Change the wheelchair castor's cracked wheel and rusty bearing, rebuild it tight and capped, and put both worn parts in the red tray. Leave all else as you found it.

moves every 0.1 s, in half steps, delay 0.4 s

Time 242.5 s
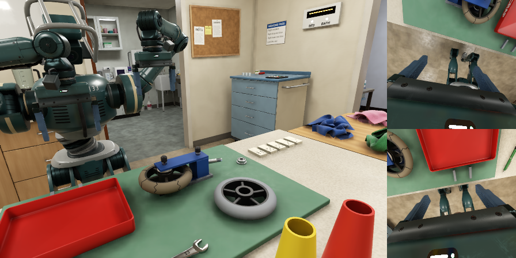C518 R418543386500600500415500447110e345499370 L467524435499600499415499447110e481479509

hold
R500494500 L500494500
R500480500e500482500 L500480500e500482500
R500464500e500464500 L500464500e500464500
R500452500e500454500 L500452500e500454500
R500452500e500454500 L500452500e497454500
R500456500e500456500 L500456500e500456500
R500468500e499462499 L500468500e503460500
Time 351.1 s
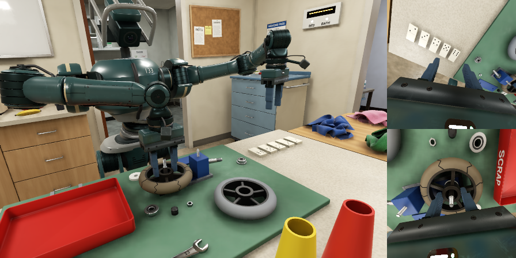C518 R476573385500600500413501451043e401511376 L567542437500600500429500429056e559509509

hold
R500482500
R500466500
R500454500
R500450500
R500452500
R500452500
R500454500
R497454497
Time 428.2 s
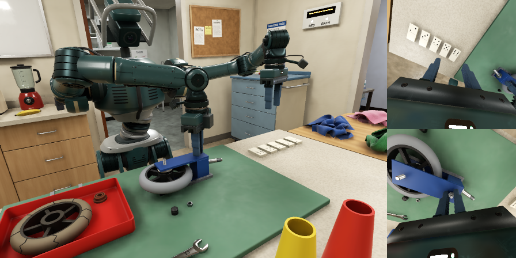C518 R500566399500600500561500579012e426500390 L567542438501600500429500430052e559510510

R500502500499620501500
R500502500499618501500
R501502501499618501500
R499502501500594500500
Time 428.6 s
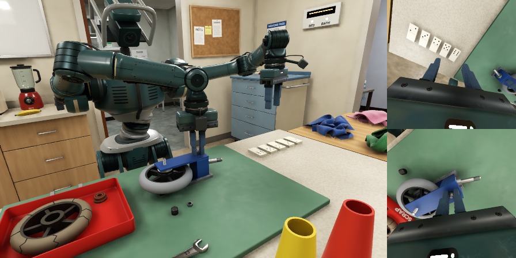C518 R500567399500600500600500504012e426496392 L567542438501600500429500430052e559510510

R499502501500546500500
hold
R499502501501502501500
hold
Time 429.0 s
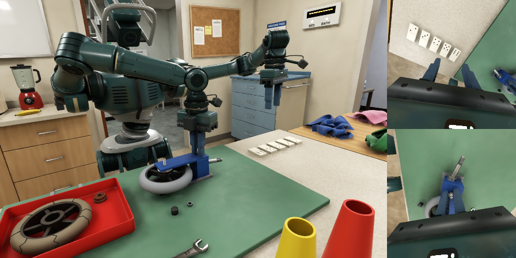C518 R500567399500600500569500427012e427492394 L567543438500600500429500430052e559510510

hold
R499502501500498500510
R499502501500498500508
hold
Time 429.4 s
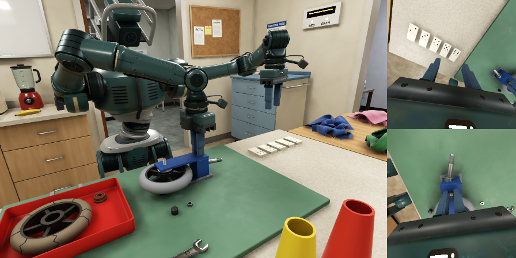C518 R500567399500600500559500420012e427492394 L567543438500600500429500430052e559510510

R501500499
R501500499500474500500
R501500499500428500500
R500500500500394500500
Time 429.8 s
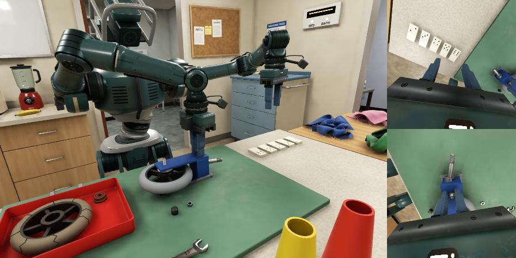C518 R499567399500600500560500420020e427492394 L567542438500600500429500430052e559510510

R500500500501380499500
R500500500501380499500
R500500500500380500500
R501500499500380500500
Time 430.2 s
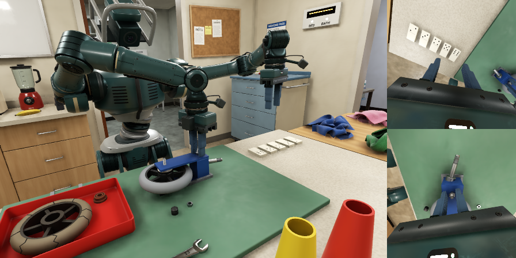C518 R500567399500600500583500444020e426494393 L567543438500600500429500430052e559510510

R501500499500382500500
R499500499500380500500
R500500500501380499500e497512494
R500500500501382499500
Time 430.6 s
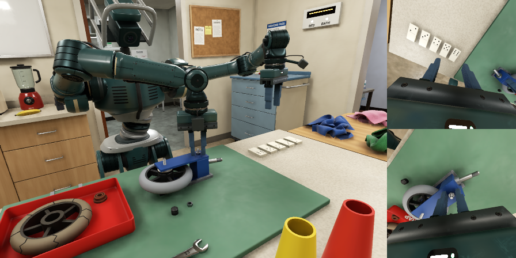C518 R500567399500600500596500528020e426499391 L567543438500600500429500430052e559510510

R500500500500382500500
R500500500500382500500
R500500500501380499500
R500500500501380499500
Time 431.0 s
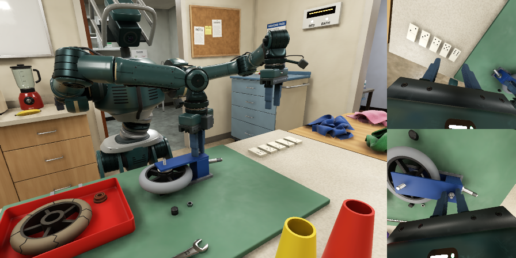C518 R500567399500600500540500592020e425502389 L567543438500600500429500430052e559510510

R500500500500380500500
R501500499500380500500
R500500500500380500500
R500500500500380500500
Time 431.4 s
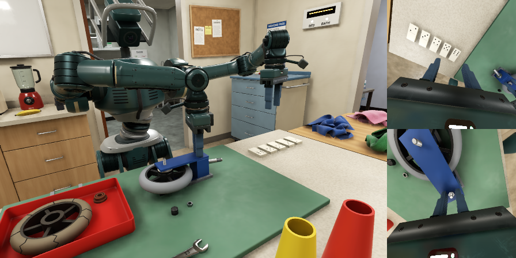C518 R500567399500600500456500590020e425505388 L567543438500600500429500430052e559510510

R500500500500380500500
R500500500500382500500
R500500500503380500500
R500500500501380501500
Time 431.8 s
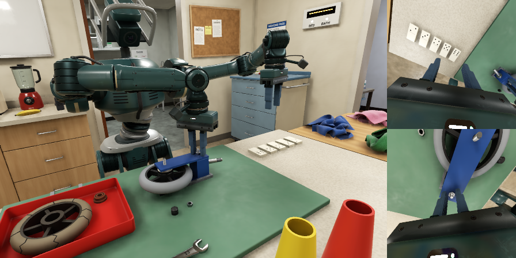C518 R500567399500600500403500524020e425508387 L567543438500600500429500430052e559510510

R500500500500380500500
R500500500500406500480
R500502500500452500500
hold
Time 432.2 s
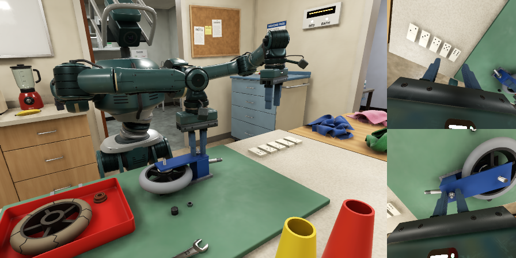C518 R500567399500600501419500441020e425510387 L567543438500600500429500430052e559510510

R500500500
R500500500500526500500e499488501
R500500500500570500500
R500500500500602500500
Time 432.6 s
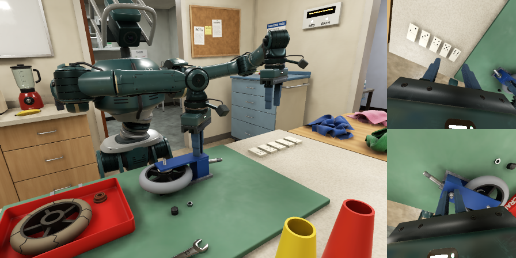C518 R500567399500600500461500408012e425511387 L567543438500600500429500430052e559510510

R500500500500612500500
R500500500500614500500
R500500500499614501500
R500502500499614501500
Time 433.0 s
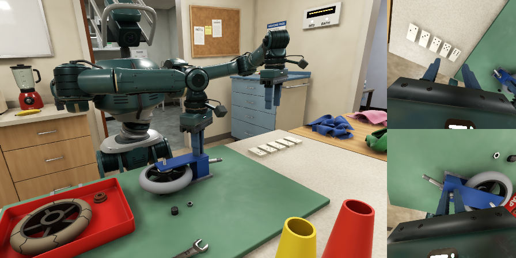C518 R500567399500600500434500425012e425509387 L567543438500600500429500430052e559510510

R500502500500614500500
R501502501500612500500
R501502501499612501500
R501502501499614501500e503484506
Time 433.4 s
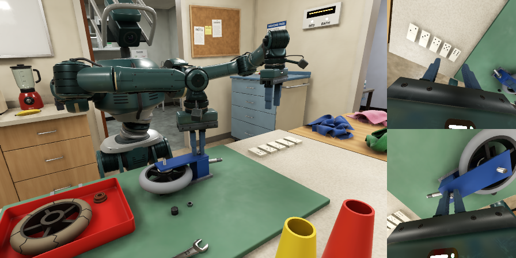C518 R500567399500600500400500499012e425508388 L567543438500600500429500430052e559510510

R501502501500614500500
R501502501500612500500
R501502501500614500500
R501502501499614501500
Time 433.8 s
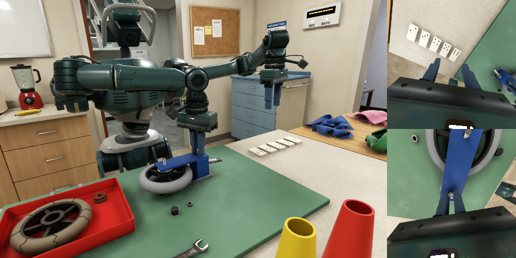C518 R499567399499600500432500573012e425506388 L567542437501600500429500430052e559510510

R501502501499612501500
R501502501499612501500
R501502501499614499500e501478507
R501502501499614501500
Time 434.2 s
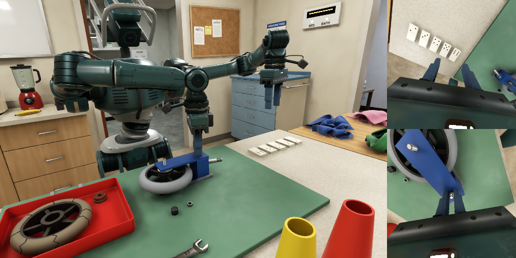C518 R499567399500600501508499600012e425503389 L567543438501600500429500430052e559510510

R500502500499614501500
R500502500500612500500
R500502500500614500500
R500502500499602501500
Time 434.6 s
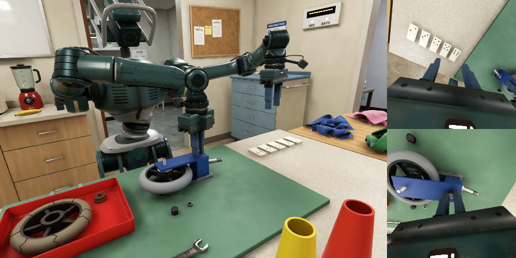C518 R500567399500600500579500562012e426499390 L567542438501600500429500430052e559510510

R500502500500580503500
R500502500501564501500
R500502500500560500500
R500502500500546500500
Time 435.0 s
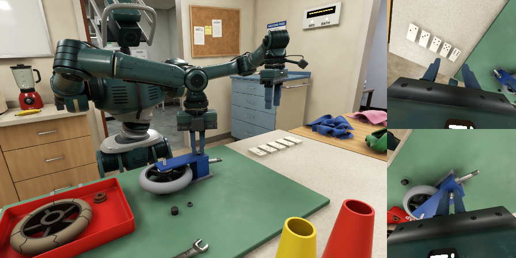C518 R500567399501600500599500485012e426496392 L567543438500600500429500430052e559510510

R500502500500524500500
hold
hold
R499502499500502503510
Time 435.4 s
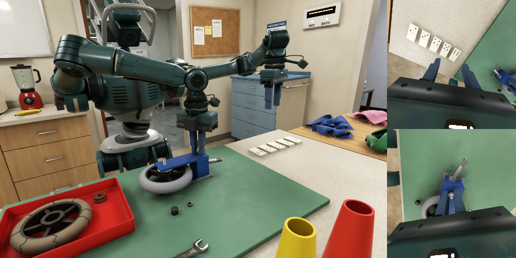C518 R500567399500600500580500440013e426494393 L567543438500600500429500430052e559510510

hold
R500502500500500500500
hold
R501498499
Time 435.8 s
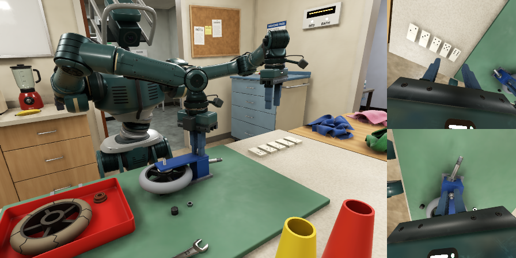C518 R500567399501600500578500438013e427494393 L567543438500600500429500430052e559510510

R501480499500494500500
R500460494500484500500
R495460474500450500503
R492474453500416500500
